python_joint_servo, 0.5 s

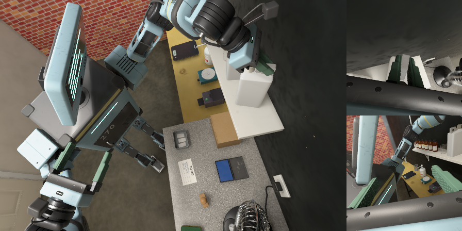R joints 92 28 -22 101 -43 77 -18, 343 -90 565, -37 92 -9, 93 37 -5, 110. L joints -21 145 57 67 -83 75 43, 619 372 545, 67 23 -71, 33 -94 0, 13. Torso joints 484. Camera 663 22 954, -41 22 -89, 79 58 -22
right.servo_j([1.611, 0.494, -0.390, 1.767, -0.758, 1.340, -0.320])
right.gripper.move(0.110)
left.servo_j([-0.359, 2.523, 0.989, 1.178, -1.451, 1.313, 0.757])
left.gripper.move(0.013)
torso.move(0.484)

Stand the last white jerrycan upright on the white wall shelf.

right.servo_j([1.613, 0.493, -0.390, 1.767, -0.758, 1.340, -0.319])
left.servo_j([-0.356, 2.521, 0.988, 1.182, -1.452, 1.312, 0.759])
left.gripper.move(0.034)
